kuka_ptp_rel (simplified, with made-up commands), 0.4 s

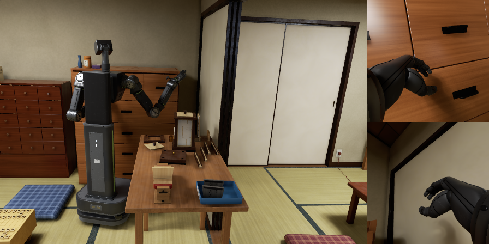R joints 12 27 46 118 32 -27 35, 463 -555 1244, 100 -7 2, -6 -63 77, 27, tips 13 19 104, 20 59 105, 5 59 105, -8 34 56, -18 33 50. L joints -28 6 -2 134 30 -20 7, 423 140 928, 66 -50 -56, -73 -25 -64, 31, tips 12 -17 105, 20 -61 105, 5 -61 105, -8 -34 55, -18 -33 50. Torso joints 732. Base. Camera -2027 -981 1492, 95 15 -27, 17 -98 4

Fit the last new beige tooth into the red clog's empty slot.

R: PTP_REL {A1 -7.88, A2 -1.45, A3 9.92, A4 -17.56, A5 -33.49, A6 -14.60, A7 -30.63}
R: GRIP(27.4)
L: PTP_REL {A1 0.00, A2 0.00, A3 0.05, A4 0.09, A5 0.01, A6 -0.09, A7 0.04}
L: GRIP(31.5)
